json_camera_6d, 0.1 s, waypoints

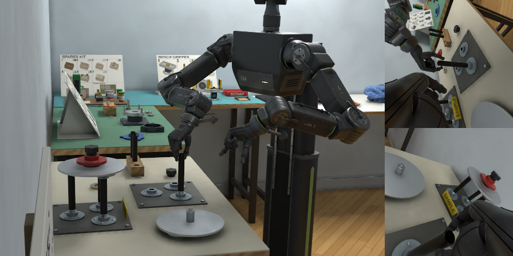R -39 99 1867, -3 98 22, -69 13 -71, 14, tips 12 21 104, 13 57 105, 5 38 54, -8 36 48, -18 35 44. L 122 89 1695, -48 86 -17, 60 18 -78, 61, tips 13 11 103, 13 -89 104, 5 -37 63, -8 -34 56, -18 -33 50. Base. Camera 649, 2 -98 -21
{"right": {"position": [-0.039, 0.099, 1.867], "rotation": [0.724, 0.171, -0.669, -0.689, 0.134, -0.712], "gripper": 0.014, "thumb": [0.012, 0.021, 0.104], "index": [0.013, 0.057, 0.105], "middle": [0.005, 0.038, 0.054], "ring": [-0.008, 0.036, 0.048], "little": [-0.018, 0.035, 0.044]}, "left": {"position": [0.122, 0.089, 1.695], "rotation": [0.640, 0.470, 0.608, 0.603, 0.183, -0.776], "gripper": 0.061, "thumb": [0.013, 0.011, 0.103], "index": [0.013, -0.089, 0.104], "middle": [0.005, -0.037, 0.063], "ring": [-0.008, -0.034, 0.056], "little": [-0.018, -0.033, 0.050]}, "base": [0.000, 0.000, 0.000]}

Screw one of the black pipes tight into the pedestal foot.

{"right": {"position": [-0.039, 0.100, 1.868], "rotation": [0.729, 0.168, -0.664, -0.684, 0.139, -0.716], "gripper": 0.017, "thumb": [0.013, 0.018, 0.104], "index": [0.013, 0.061, 0.105], "middle": [0.005, 0.036, 0.060], "ring": [-0.008, 0.033, 0.051], "little": [-0.018, 0.034, 0.047]}, "left": {"position": [0.121, 0.089, 1.696], "rotation": [0.640, 0.470, 0.608, 0.603, 0.182, -0.776], "gripper": 0.061, "thumb": [0.013, 0.010, 0.103], "index": [0.013, -0.089, 0.104], "middle": [0.005, -0.037, 0.063], "ring": [-0.009, -0.034, 0.056], "little": [-0.018, -0.033, 0.052]}, "base": [0.000, 0.000, -0.001]}
